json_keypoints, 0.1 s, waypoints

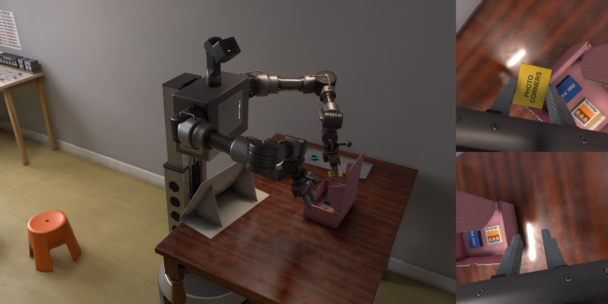R 548 -62 161, 38 18 -91, -3 -98 -21, 30. L 550 286 116, 23 13 -97, 47 -88 0, 44. Base. Camera 921 -1431 1184, -42 76 -50, 87 49 1
{"right": {"points": [502.0, -84.1, 270.2, 548.7, -37.9, 166.7, 547.1, -86.8, 156.3]}, "left": {"points": [523.0, 270.7, 231.5, 565.2, 257.9, 115.4, 535.1, 314.0, 115.7]}, "base": [0.0, 0.0, 0.000]}

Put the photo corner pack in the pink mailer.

{"right": {"points": [501.5, -84.1, 270.2, 547.8, -37.0, 166.9, 547.1, -85.9, 156.4]}, "left": {"points": [525.4, 203.1, 231.5, 562.9, 183.4, 115.5, 547.5, 240.2, 115.8]}, "base": [0.1, 0.0, 0.000]}
